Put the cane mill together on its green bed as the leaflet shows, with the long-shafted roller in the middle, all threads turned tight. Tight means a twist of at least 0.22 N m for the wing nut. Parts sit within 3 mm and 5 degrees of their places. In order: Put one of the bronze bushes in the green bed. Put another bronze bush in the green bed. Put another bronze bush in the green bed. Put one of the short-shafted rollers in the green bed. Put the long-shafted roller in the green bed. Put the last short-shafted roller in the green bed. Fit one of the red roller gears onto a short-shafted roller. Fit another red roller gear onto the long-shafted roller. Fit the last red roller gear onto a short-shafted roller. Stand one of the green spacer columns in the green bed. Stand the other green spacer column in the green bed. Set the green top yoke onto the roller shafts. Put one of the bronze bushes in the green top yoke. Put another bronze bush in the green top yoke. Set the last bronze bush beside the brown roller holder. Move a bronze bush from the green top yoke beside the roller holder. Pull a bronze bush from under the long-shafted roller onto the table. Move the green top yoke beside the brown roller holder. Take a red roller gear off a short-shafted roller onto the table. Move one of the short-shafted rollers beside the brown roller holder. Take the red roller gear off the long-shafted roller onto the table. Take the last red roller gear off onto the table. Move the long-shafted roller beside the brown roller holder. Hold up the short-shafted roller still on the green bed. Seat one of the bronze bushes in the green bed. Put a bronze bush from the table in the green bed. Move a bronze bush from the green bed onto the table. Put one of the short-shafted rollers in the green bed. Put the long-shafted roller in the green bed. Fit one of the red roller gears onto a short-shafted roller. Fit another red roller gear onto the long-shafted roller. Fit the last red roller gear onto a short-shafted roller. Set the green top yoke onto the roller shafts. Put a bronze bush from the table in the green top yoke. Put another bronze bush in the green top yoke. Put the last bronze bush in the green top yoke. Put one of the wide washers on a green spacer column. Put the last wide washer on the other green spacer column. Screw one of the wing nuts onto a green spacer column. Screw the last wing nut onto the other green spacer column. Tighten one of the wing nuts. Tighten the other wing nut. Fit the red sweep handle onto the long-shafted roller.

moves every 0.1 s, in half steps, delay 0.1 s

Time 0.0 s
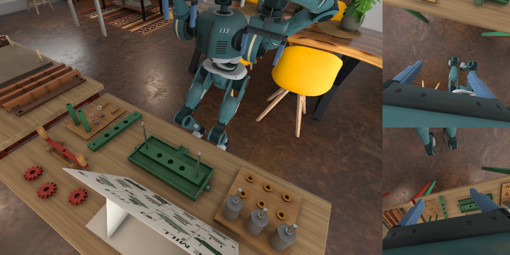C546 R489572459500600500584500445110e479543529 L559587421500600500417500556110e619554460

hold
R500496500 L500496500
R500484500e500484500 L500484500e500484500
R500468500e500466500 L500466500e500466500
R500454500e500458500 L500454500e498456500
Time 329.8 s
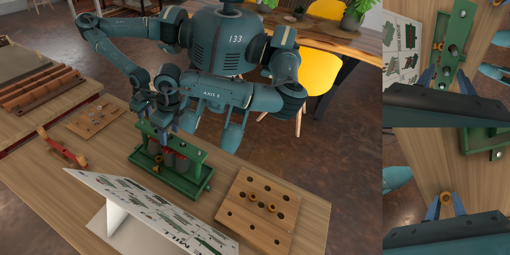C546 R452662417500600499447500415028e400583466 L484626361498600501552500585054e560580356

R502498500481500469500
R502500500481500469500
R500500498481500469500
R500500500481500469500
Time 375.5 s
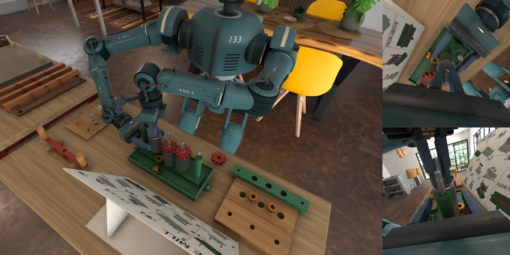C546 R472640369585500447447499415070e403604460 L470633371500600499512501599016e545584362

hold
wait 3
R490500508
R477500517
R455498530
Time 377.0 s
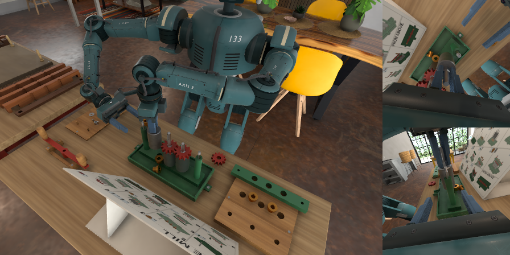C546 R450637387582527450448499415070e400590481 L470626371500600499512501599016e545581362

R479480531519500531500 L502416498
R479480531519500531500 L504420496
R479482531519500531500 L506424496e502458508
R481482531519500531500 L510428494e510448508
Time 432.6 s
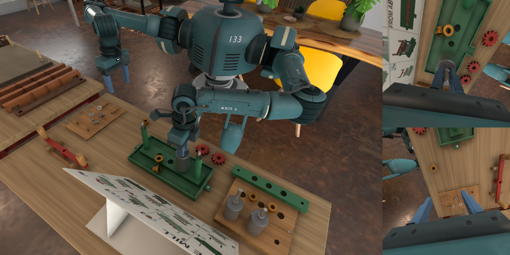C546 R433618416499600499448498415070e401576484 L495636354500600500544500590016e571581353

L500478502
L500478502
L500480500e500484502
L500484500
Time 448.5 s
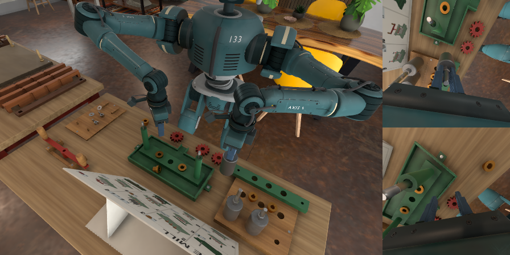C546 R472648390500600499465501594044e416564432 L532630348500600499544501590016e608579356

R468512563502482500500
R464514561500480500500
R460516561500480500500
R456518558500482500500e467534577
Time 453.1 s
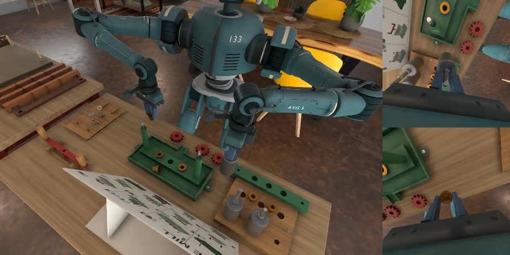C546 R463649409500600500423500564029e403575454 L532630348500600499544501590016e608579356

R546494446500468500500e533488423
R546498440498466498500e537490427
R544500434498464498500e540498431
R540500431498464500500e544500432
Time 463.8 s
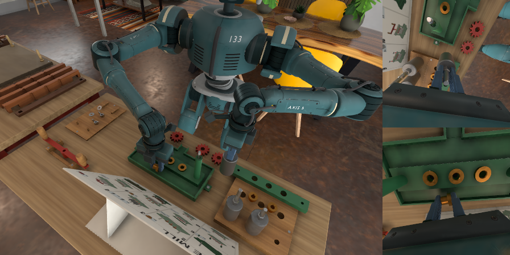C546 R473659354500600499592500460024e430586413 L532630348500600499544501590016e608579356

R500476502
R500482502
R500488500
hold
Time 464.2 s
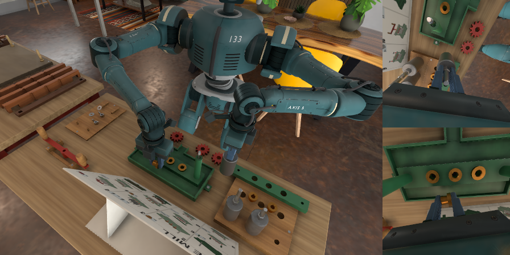C546 R473654354500600500592500460024e429584413 L532630348500600499544501590016e608579356

hold
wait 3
R502488502
R502476504
R504464508
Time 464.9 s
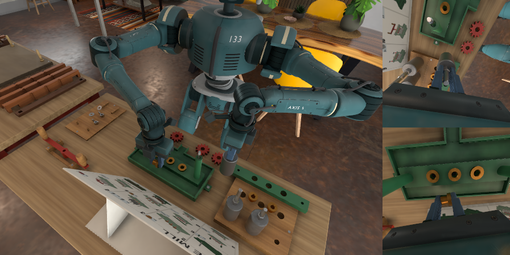C546 R473652354500600500592500460024e429583413 L532630348500600499544501590016e608579356

R506460512
R509462518500502500500
R513464522
R515468529
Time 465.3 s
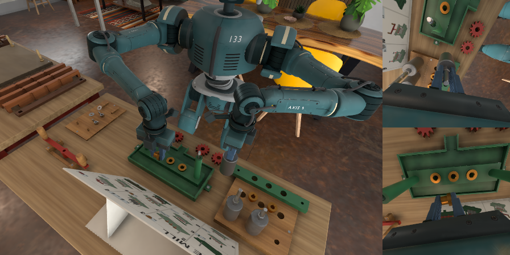C546 R475644357500600499591500460024e428579415 L532630348500600499544501590016e608579356

R515474535500502500500
R515480539
R516484543502502500500
R514488550502502500500e487482516
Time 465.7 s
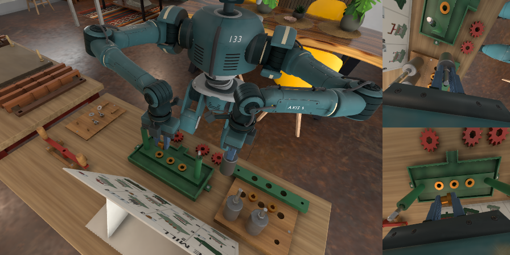C546 R478639365499600499591500459024e425576417 L532630348500600499544501590016e608579356

R512494554500504500500
R508500556
R504504558500502500500
R500506558502504500500
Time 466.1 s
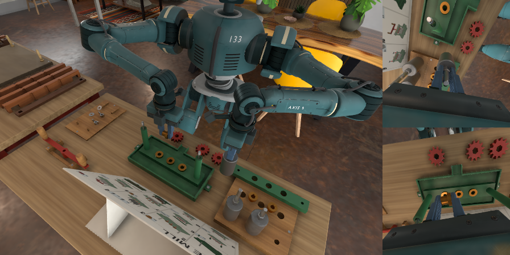C546 R480639376499600499590500457024e422573421 L532630348500600499544501590016e608579356

R494510558
R490514558500504500500
R488516560
R482518559500502498500
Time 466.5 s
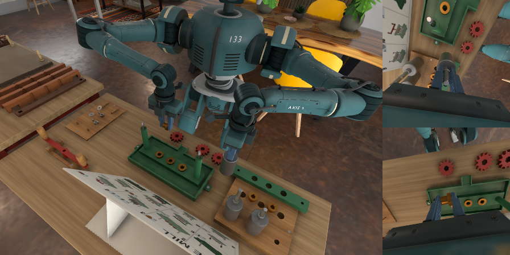C546 R479641389499600499589500454024e417574427 L532630348500600499544501590016e608579356

R478520555502504498500
R472522553
R468522553500502500500
R464524551500504502500e470508555
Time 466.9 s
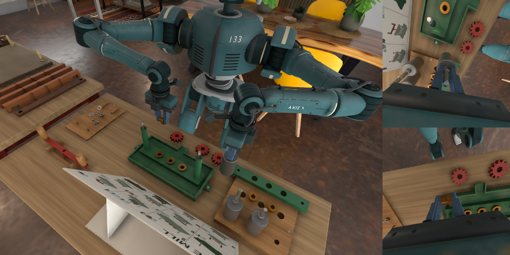C546 R473646400500600500588500452024e410576436 L532630348500600499544501590016e608579356

R460526547e476508555
R456526544500504500500
R453528542
R451530538500504500500
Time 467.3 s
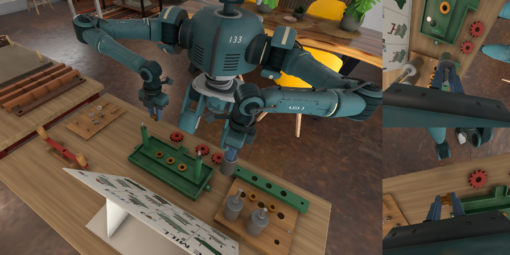C546 R464652410500600499586500450024e404579449 L532630348500600499544501590016e608579356

R451532532
R455532524
R461532519500502500500
R472528511
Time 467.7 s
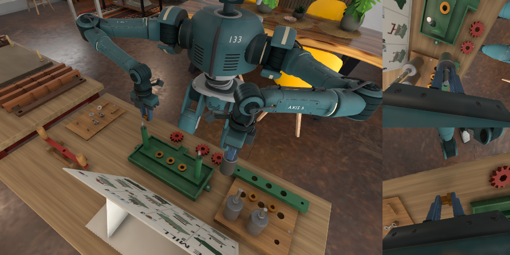C546 R454659417500600499586500448024e401584464 L532630348500600499544501590016e608579356

R482526507
R492518504
R496512502
hold
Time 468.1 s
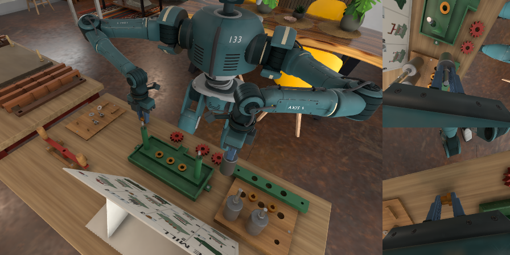C546 R451664418500600499585500448024e400586469 L532630348500600499544501590016e608579356

hold
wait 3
R500502500
R500504500
R500508500
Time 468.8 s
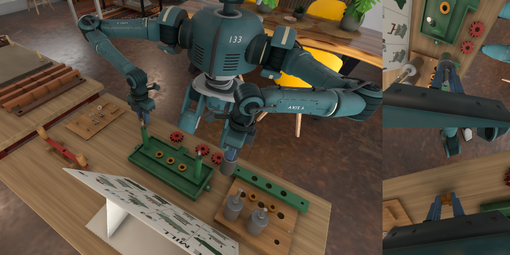C546 R451665418500600499585500448024e400586469 L532630348500600499544501590016e608579356

R500508500
R500508502
R500508502
R500506500
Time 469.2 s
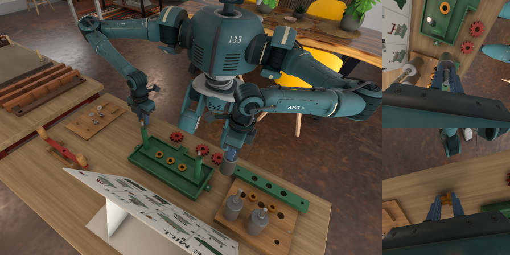C546 R451666418500600499585500448024e400587468 L532630348500600499544501590016e608579356

R500506500
R500504500500500502500
R500500500500500500500
hold
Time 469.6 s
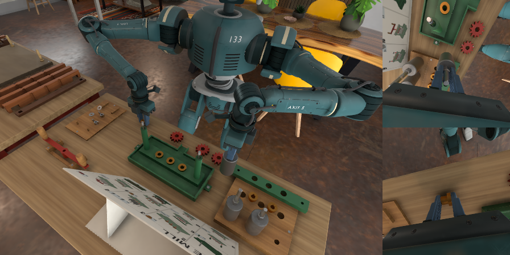C546 R451667418499600499585500448024e400587467 L532630348500600499544501590016e608579356

hold
hold
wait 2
R500500502500500500522
hold
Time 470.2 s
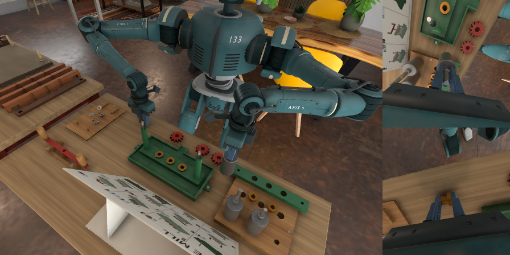C546 R451667417500600500585500448024e400587468 L532630348500600499544501590016e608579356

hold
hold
hold
hold
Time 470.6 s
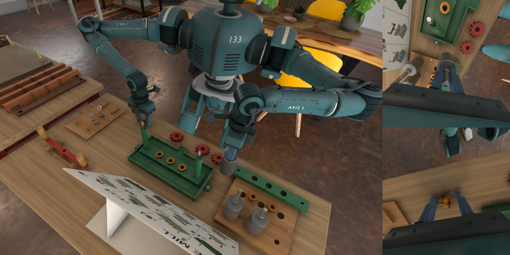C546 R451667418500600500585500448046e400587468 L532630348500600499544501590016e608579356

R500496500
R500486500
R500474500500502502500
R500462502502508502500
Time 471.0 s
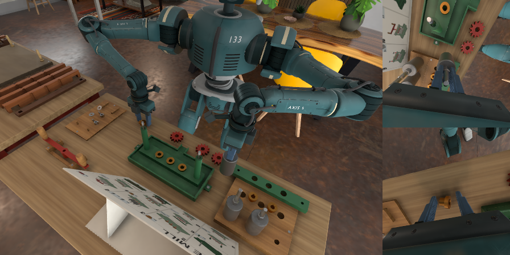C546 R451666417500600500585500448046e400587468 L532630348500600499544501590016e608579356

R502460500502520504503
R502474498502542508500
R504488498502562510500
R504494500502572512500
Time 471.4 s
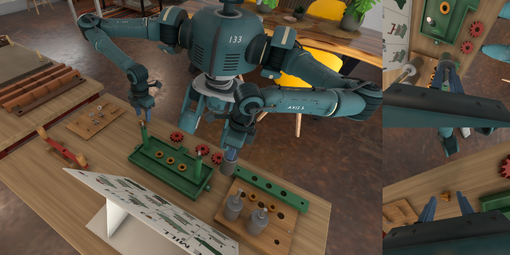C546 R451659417496600501575503434049e400585467 L532630348500600499544501590016e608579356

R504496500503572514500e507496460
R504498500501572516500
R504498498499572516500
R504498498497572516500
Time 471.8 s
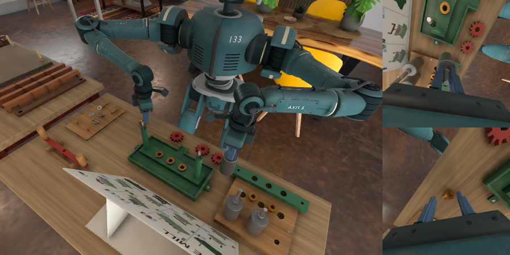C546 R452658417488599506530510405049e401584459 L532630348500600499544501590016e608579356

R504496500497572518500e509500464
R504496500495572520500
R504500498495566524500
R506506498499556532500
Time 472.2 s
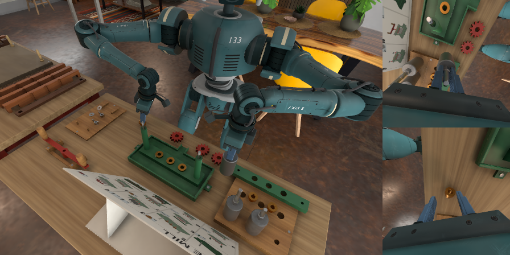C546 R453657417480597512476507403049e403585451 L532630348500600499544501590016e608580356

R508512496505542538500e543506404
R508512496511520536500
R508512498513506526500
R504508500509500516500
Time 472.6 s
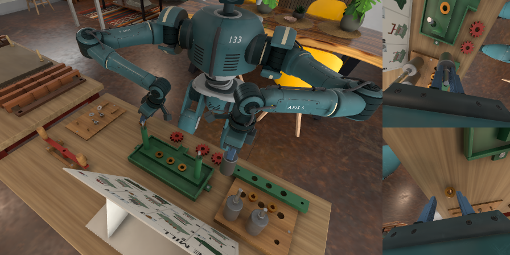C546 R454659416459588525447500415049e413587431 L532630348500600499544501590016e608579356

R502504500504500508500
R500502500502500504500
R500500500
hold
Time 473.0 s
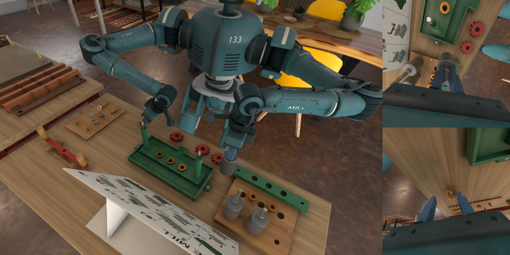C546 R455660415454585528447499415049e415588428 L532630348500600499544501590016e608579356

hold
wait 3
R494502498500500498500
R486504497
R482506495
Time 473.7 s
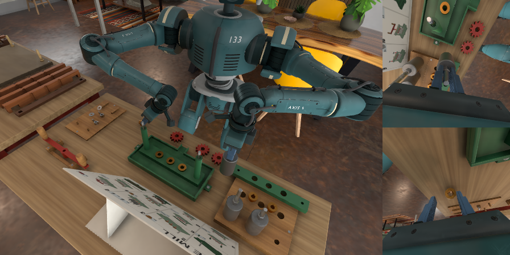C546 R454660415455585528447500415049e415588428 L532630348500600499544501590016e608579356

R484508497
R488512500
R490514504
R490514506
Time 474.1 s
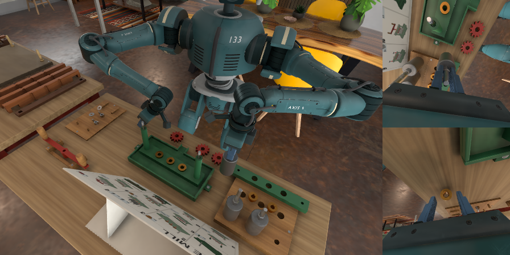C546 R451663414455585528447500415049e413589431 L532630348500600499544501590016e608579356

R492514506
R494512504
R496508502
hold
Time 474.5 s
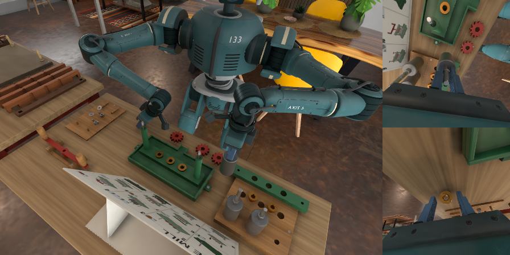C546 R449665415455585528447500415049e412590432 L532630348500600499544501590016e608579356

hold
R500500502500500500460
R500500502500500500460
R500500502500500500460
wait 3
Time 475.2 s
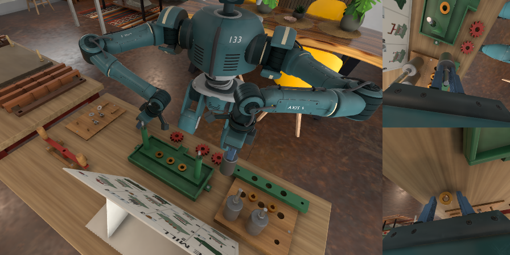C546 R449666416455585528447500415049e412590432 L532630348500600499544501590016e608579356

R500498500500500500460
hold
hold
hold
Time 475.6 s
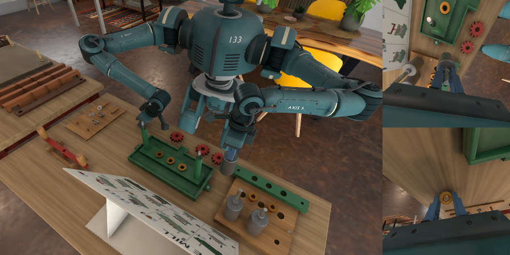C546 R449666415455585528447500415029e412590432 L532630348500600499544501590016e608579356

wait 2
R502496500492500490500
R502494500485500481500
R500492502483500473500
R502490500483500471500
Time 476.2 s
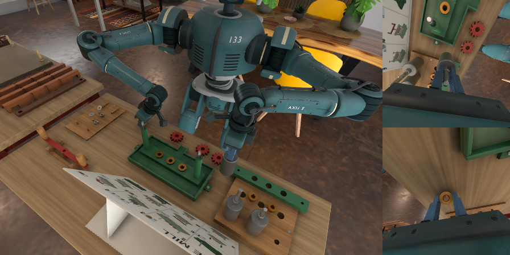C546 R449665415463590522447499415029e409589437 L532630348500600499544501590016e608579356

R502490500481500469500
R502490500481500469500
R502492500481500471500
R502492500481500471500
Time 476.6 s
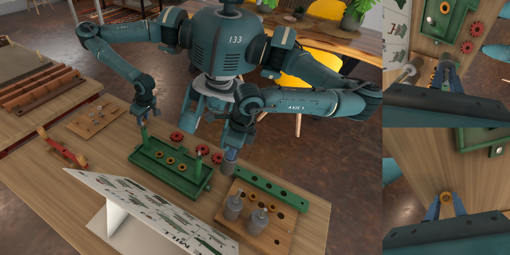C546 R450663415486599509447500415029e402587454 L532630348500600499544501590016e608579356

R502494500481500469500
R502496500479500469500
R500496500481500469500
R500496500481500469500
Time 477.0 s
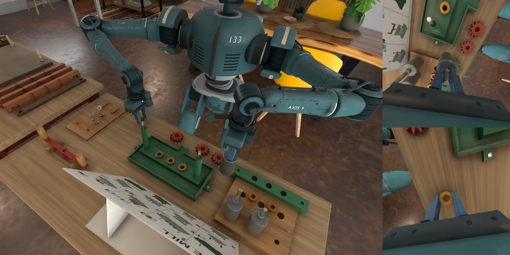C546 R450662415509599494447499415029e400588473 L532630348500600499544501590016e608579356

R502498500481500469500
R502500500481500471500
R500500500481500471500
R502500500481500469500
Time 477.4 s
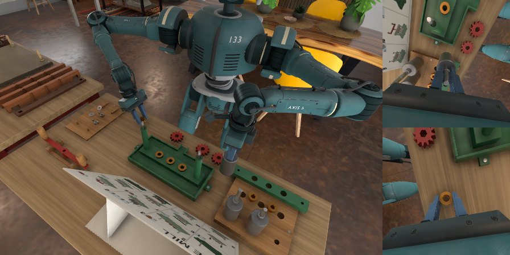C546 R450662415531593481447500415029e401589489 L532630348500600499544501590016e608579356

R502502500481500471500
R500502500483500475500
R498500502487500480500
R500500502492500488500
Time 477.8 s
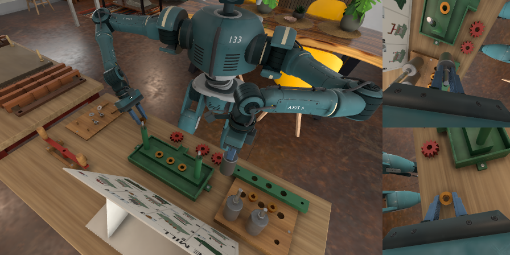C546 R450662415549581469447500415029e404589498 L532630348500600499544501590016e608579356

R502500502496500494500
R500500500
hold
hold
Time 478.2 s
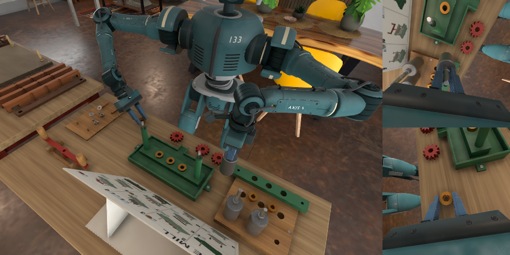C546 R450662415552578467447499415029e404588500 L532630348500600499544501590016e608579356

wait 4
R500504502
R500508502
R500510500
R500510500
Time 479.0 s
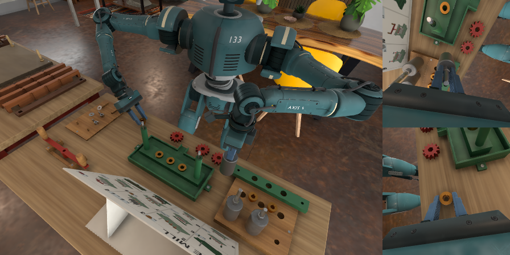C546 R450663415552578467447500415029e404589499 L532630348500600499544501590016e608579356

R500508502
R500508502
R500508500
R500500500
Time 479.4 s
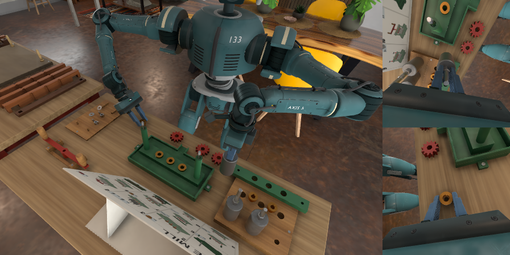C546 R450665415553578467447499415029e404589498 L532630348500600499544501590016e608579356

hold
hold
hold
hold
hold
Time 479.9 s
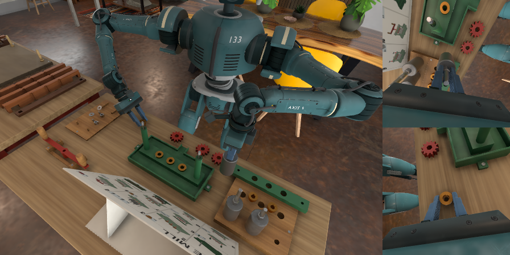C546 R450665415552578467447499415029e404589498 L532630348500600499544501590016e608579356

R500500502500500500517 L498484504
R500498502 L494476510500498500500
R494490504 L485472519500494500500
R486478508 L477474525500490500500
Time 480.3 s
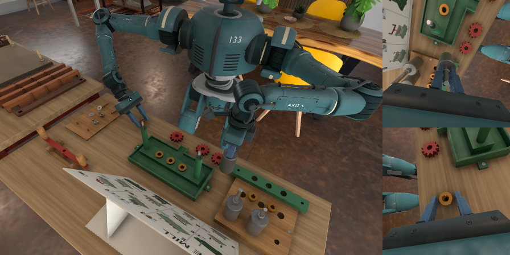C546 R450664415552579467447500415046e404589498 L532628349500600499543501590016e607579356

R480466513500500502500 L465480531500488500500
R477458515504500506500 L455486534500486500500
R476446509511500516500 L447490532500484500500
R480438505515500523500 L443492526500482500500
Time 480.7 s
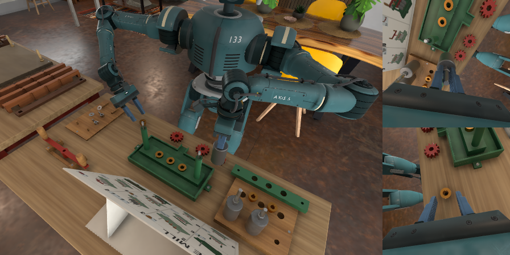C546 R446657417550581469447500415046e406587504 L523625355500600499534501594016e600577354

R482434503517500529500 L441494518500482500500
R480434503519500531500 L440498512500482500500
R480434501521500531500 L438500504500482500500e440492498
R480436501521500531500 L438502498500482500500e442496500
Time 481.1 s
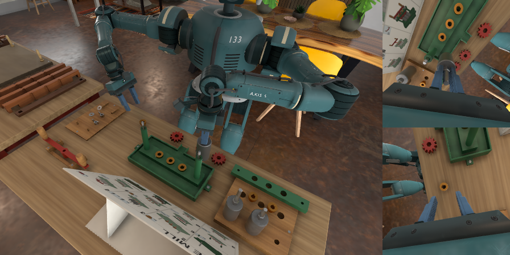C546 R441642418530593480447499415046e405586502 L510626359500600499521501598016e587576353

R480438503519500531500 L438502490498482500500e442500502
R480440503519500529500 L443504484500482500500e446498506
R484450503517500525500 L455506482500486500500
R490464502513498520500 L469506483498492500500
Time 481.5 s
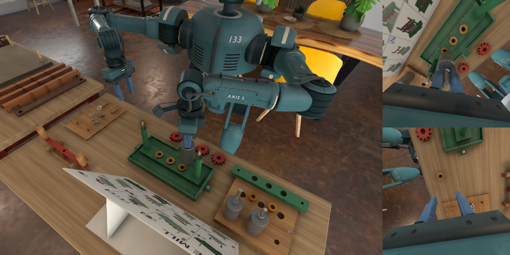C546 R437629418508600494447499415046e402584491 L498628356501600499507501600016e574576353

R494478502508498512500e495484478 L484502491498496500500
R496488500504500506500 L494500496
L498498500500498500500
hold
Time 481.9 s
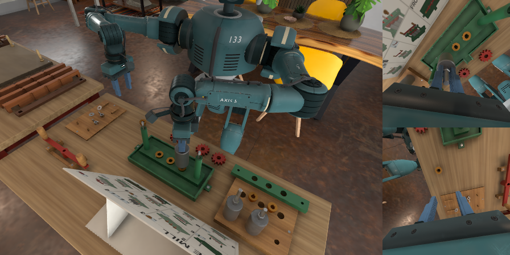C546 R436625418500600499447499415046e401582484 L494630354501600499504501600016e570577354

hold
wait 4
L502494502500500502500
L504496504
L504498504
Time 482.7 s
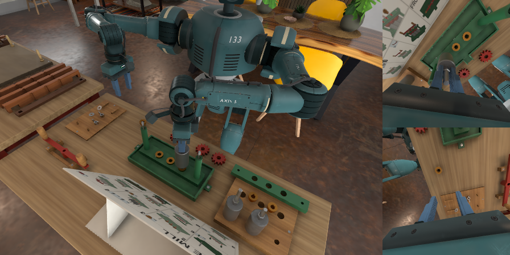C546 R436625418500600499447499415046e401582484 L494631354500600499504501600016e570577354

L502500502502498502500
R500498502 L502502502502490502500
L500500502500478500500
L500500502500470498500
